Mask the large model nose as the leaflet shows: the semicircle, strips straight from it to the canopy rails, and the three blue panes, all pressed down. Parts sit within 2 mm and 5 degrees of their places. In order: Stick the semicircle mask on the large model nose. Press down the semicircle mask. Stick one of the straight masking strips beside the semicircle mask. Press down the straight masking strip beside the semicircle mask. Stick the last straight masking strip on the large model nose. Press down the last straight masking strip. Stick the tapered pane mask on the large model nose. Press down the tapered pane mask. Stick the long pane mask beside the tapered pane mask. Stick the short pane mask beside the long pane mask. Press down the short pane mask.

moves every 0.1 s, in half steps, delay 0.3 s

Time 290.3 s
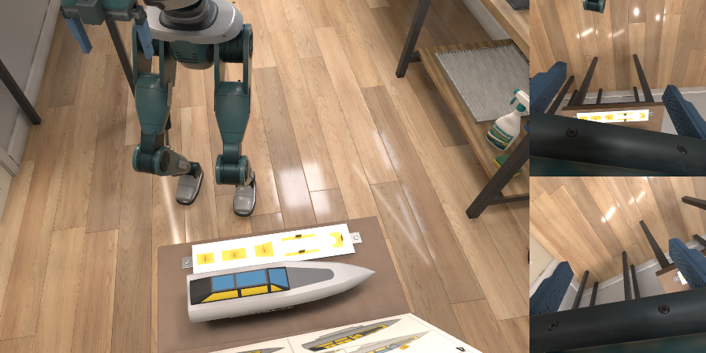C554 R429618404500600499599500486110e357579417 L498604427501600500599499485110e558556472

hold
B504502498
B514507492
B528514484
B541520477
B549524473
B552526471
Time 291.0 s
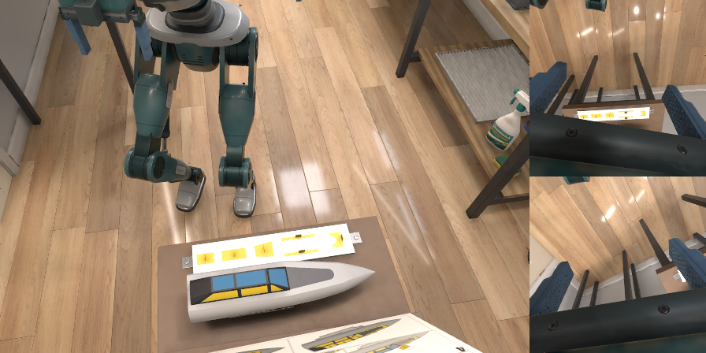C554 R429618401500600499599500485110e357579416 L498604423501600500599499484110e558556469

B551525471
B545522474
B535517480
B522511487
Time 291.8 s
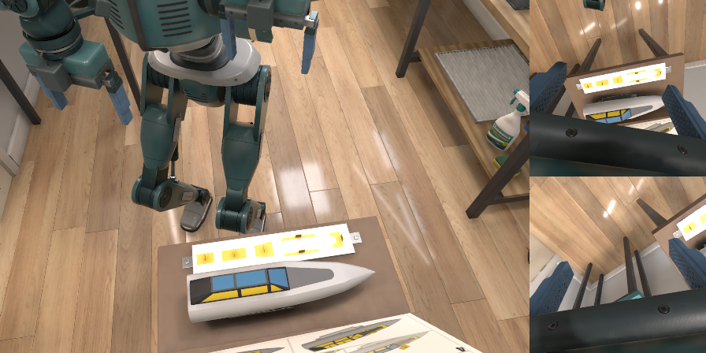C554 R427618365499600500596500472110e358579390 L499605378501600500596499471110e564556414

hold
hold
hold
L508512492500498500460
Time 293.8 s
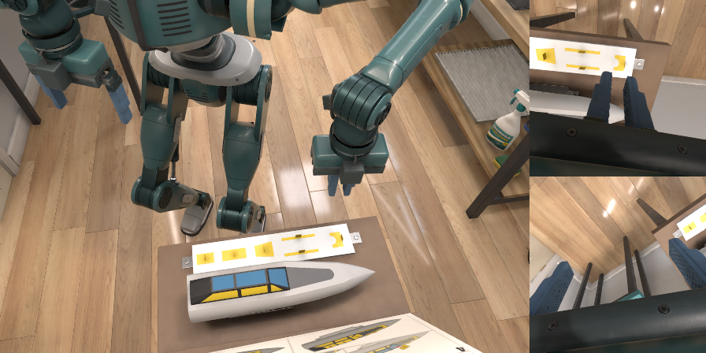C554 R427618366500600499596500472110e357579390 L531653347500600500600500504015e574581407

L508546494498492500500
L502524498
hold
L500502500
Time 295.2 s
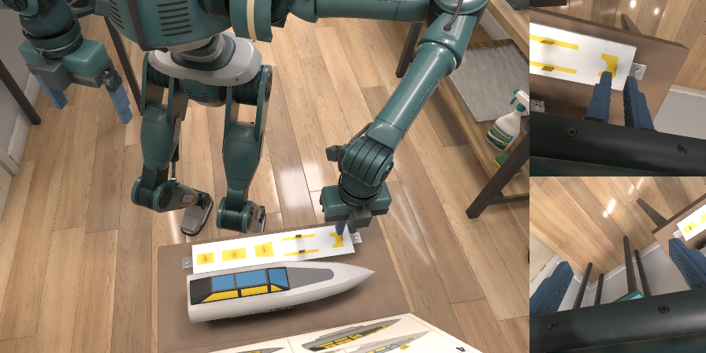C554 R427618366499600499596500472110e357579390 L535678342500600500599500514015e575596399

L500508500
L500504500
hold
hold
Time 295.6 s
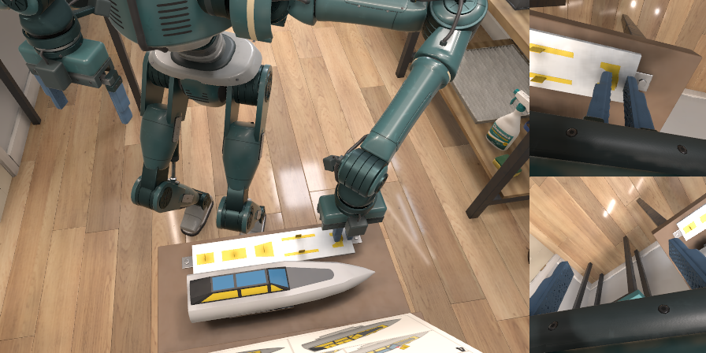C554 R427618366499600499596500472110e357579390 L535683342500600500599500514015e575598398

L500500500500500500485
hold
hold
hold
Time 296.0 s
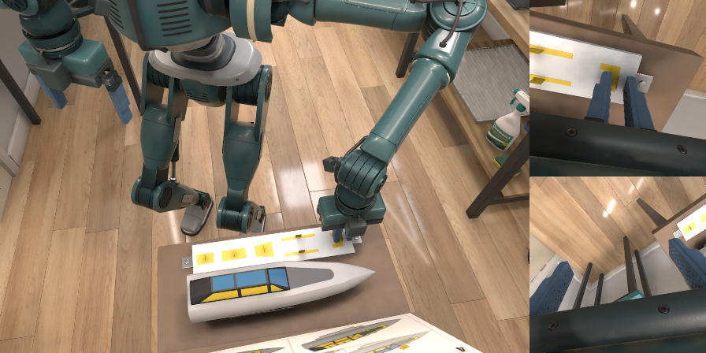C554 R427618366499600499596500472110e357579390 L535683342500600500599500514012e575598398

hold
hold
L500488500
L500472500
L500454500500500502500
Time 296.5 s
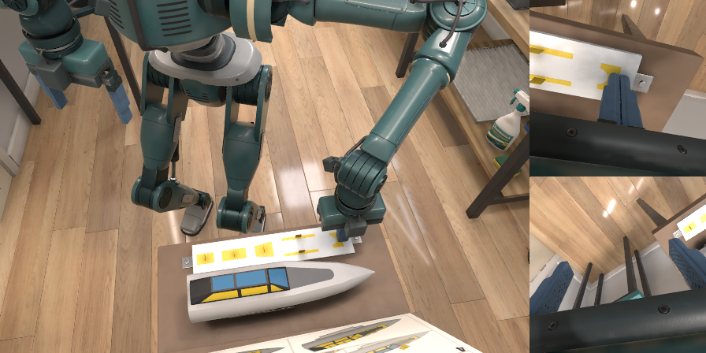C554 R427618366499600499596500472110e357579390 L535683342500600500599500514000e575598398

L498438498499500506500
L496426483498500508500
L492424463500500510500
L487444440500500510500
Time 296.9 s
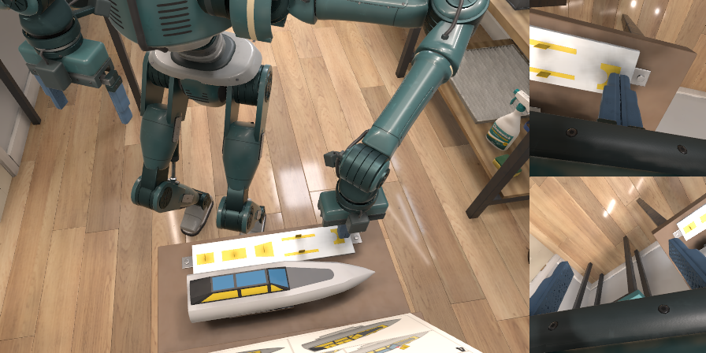C554 R427618366499600499596500472110e357579390 L535676342499600499599501514000e575592400

L483470420500500510500
L482492416500500510500
L482504424498500508500
L486510445499500506500
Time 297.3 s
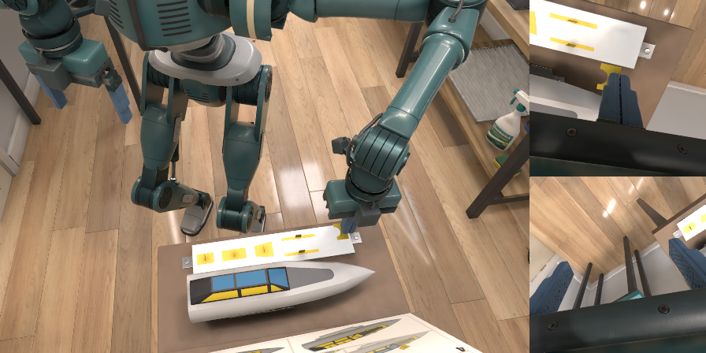C554 R427618366499600499596500472110e357579390 L533662332492600498599508514000e574602396

L491512469
L495510485
hold
hold
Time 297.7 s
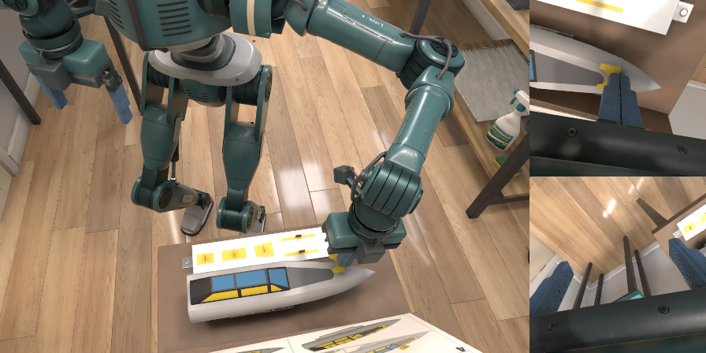C554 R427618366499600499596500472110e357579390 L530663319486599498598514514000e568617388

hold
hold
hold
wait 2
L500504500
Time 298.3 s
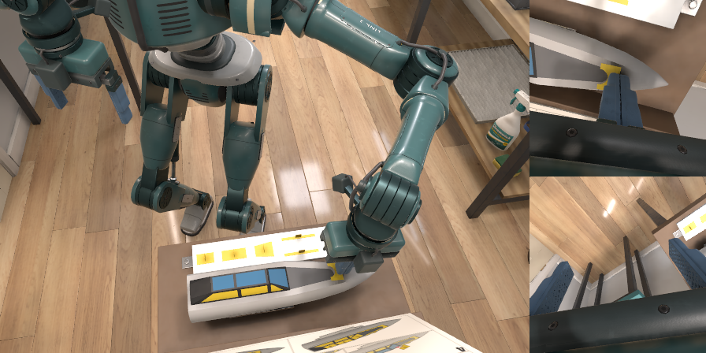C554 R427618366499600499596500472110e357579390 L529664317486599498598514514000e567619386

L502510498
L500512498
L498508498
L498506500
L500504500500500500515
hold
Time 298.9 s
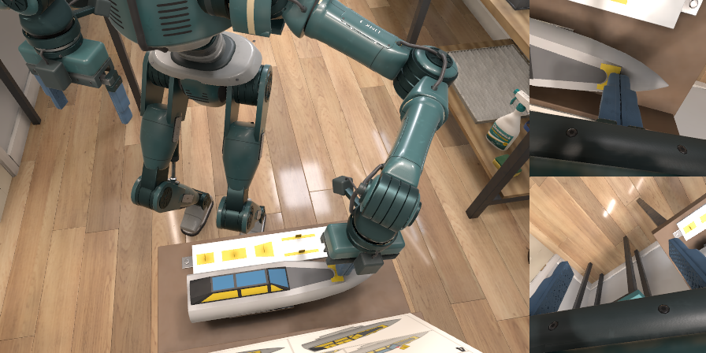C554 R427618366499600499596500472110e357579390 L529666317486599498598514514000e567619386

L500502500
hold
hold
hold
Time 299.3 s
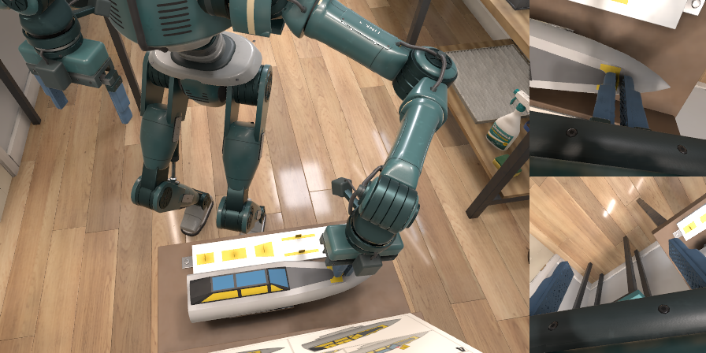C554 R427618366499600499596500472110e357579390 L529666317486599498598514514015e567619386

hold
L504502501
L506504501
L504508501
L500508500
L498506500
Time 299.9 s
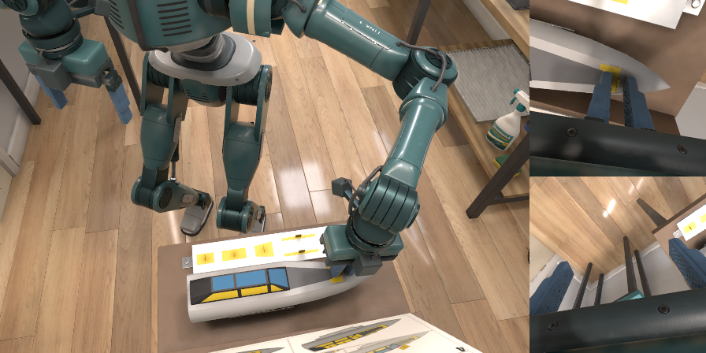C554 R427618366499600499596500472110e357579390 L529666317486599498598514514015e567619387

hold
hold
L502488500
L502472500500498500500
L499466504500484500500
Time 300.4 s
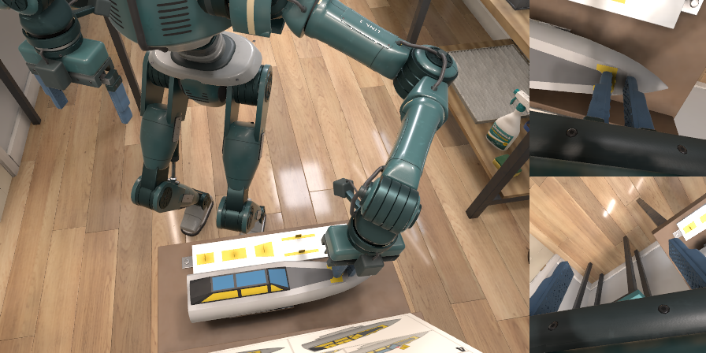C554 R427618366499600499596500472110e357579390 L530667317486599498598514514015e567619387

L493470511502470498500
L486480517505462497500
L481490522503460497500
L476496525502460498500
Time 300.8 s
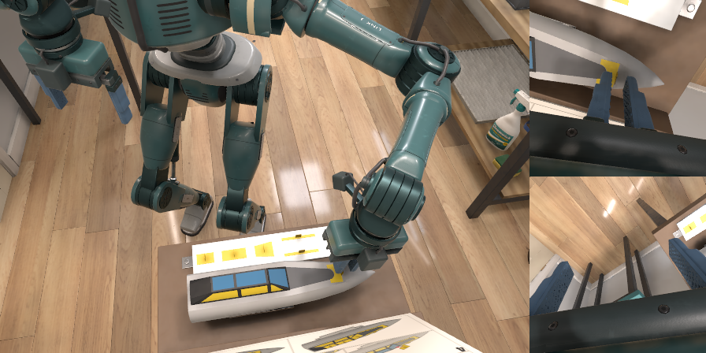C554 R427618366499600499596500472110e357579390 L530661318487599497596514525015e568617387

L476498525502462498500
L476500525504462499500
L476500525504462499500
L476502525504462499500
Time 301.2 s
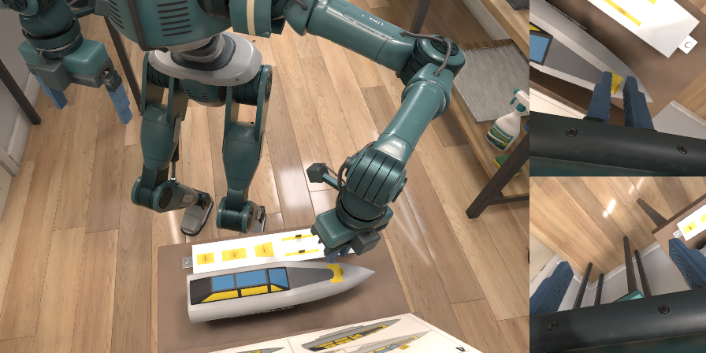C554 R427618366499600499596500472110e357579390 L525660323490599496585511552015e569615389

L476506525503460497500
L476510523503460497500
L476514523504462499500
L481520520504462499500
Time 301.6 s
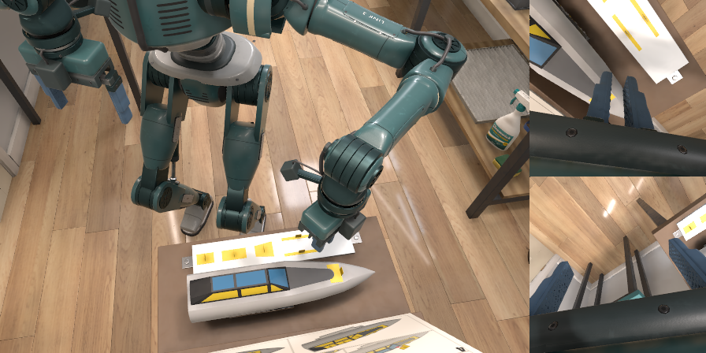C554 R427618366499600499596500472110e357579390 L520660329493600496567508574015e570614390

L484526515502460498500
L487530511502460498500
L491534510503462497500
L497536505505462497500
